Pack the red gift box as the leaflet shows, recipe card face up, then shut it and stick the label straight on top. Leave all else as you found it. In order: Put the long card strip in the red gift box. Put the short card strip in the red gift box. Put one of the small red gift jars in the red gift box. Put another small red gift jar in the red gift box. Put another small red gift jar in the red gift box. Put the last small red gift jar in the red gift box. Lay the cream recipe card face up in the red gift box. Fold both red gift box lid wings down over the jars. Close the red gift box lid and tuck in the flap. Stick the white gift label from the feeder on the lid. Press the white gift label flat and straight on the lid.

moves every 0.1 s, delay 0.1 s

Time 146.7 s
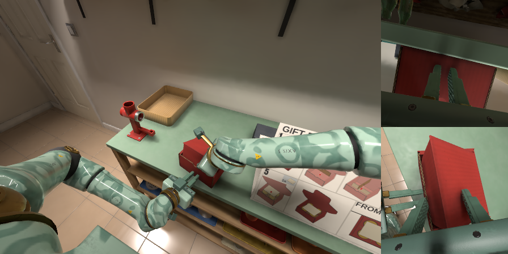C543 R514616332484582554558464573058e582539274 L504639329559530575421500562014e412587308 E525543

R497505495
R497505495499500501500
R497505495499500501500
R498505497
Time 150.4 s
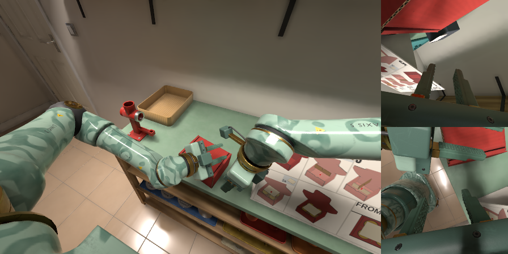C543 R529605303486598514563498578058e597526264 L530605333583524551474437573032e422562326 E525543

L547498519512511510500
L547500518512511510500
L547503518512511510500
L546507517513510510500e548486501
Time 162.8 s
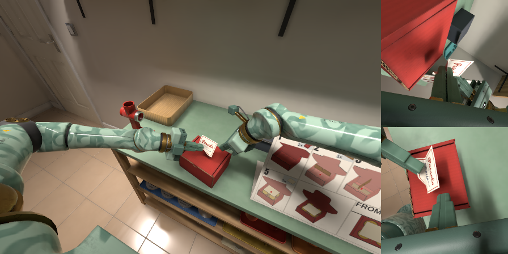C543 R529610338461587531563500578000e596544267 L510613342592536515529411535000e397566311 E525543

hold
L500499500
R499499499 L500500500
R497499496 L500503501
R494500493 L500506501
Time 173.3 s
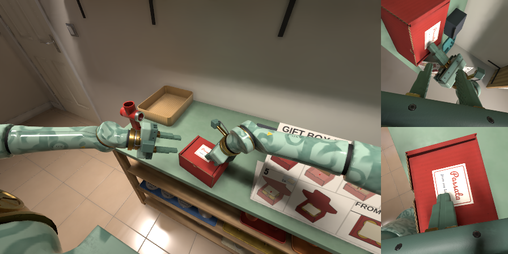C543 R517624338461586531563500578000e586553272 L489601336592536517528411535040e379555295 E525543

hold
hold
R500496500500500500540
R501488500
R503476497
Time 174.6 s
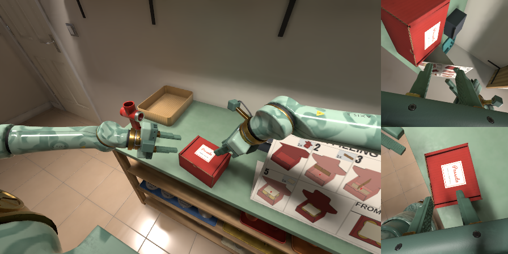C543 R525597327461586532563500577040e600535264 L489601337592536516528411535040e379555295 E525543

R502496497
hold
hold
hold
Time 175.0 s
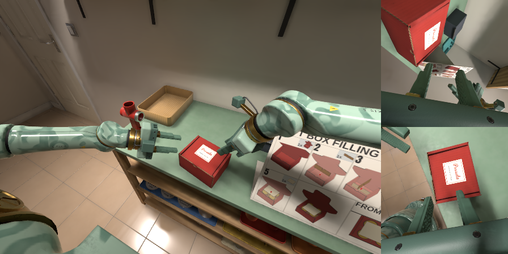C543 R526595326461587531563501578040e602533262 L489601336592536516528411535040e379555295 E525543

hold
hold
hold
hold
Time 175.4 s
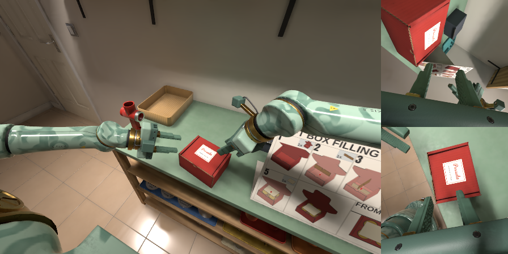C543 R526594326461587531563501578040e602533262 L489601336592536516528411535040e379555295 E525543

hold
hold
hold
hold
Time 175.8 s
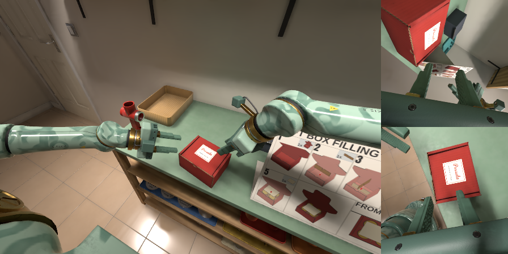C543 R526595326461587531563501578040e602533262 L489601336592536516528411535040e379555295 E525543

done
